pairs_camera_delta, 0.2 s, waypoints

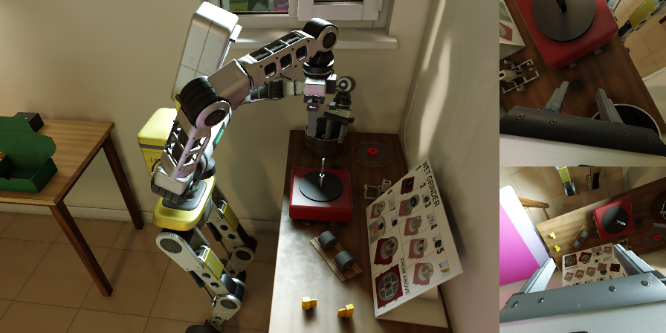R 163 -124 911, 6 76 65, 23 -64 73, 110. L 333 -114 1425, -14 93 33, -65 -34 68, 52. Base. Camera 1012, -6 -76 -65

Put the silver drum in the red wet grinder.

R: position x=+0 y=+0 z=+0 | L: position x=+36 y=-27 z=+37 rotation rx=+3.3 ry=-5.6 rz=-3.7 grip=-3 | base forward=+0 left=+0 turn_left=+0.0
